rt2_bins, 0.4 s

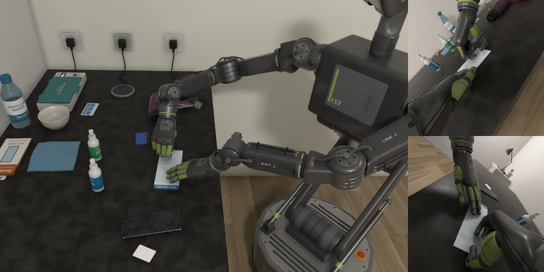R 505 -386 0, 7 8 -99, 72 69 10, 15, tips 17 19 106, 19 54 108, 6 43 74, -10 40 66, -22 39 59. L 496 -230 -17, -2 -2 -100, -47 88 -1, 31, tips 55 -104 74, 27 -144 97, 4 -156 98, -18 -145 97, -40 -122 85. Camera 1026 374 811, -53 -59 -61, -76 65 3

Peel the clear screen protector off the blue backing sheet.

0 127 126 128 128 128 128 238 128 133 128 128 127 128 128 129 128 128 128 129 128 128 128 128 128 128 128 128 128 214 128 128 128 128 128 128 128 128 128 128 128 128 128 128 128
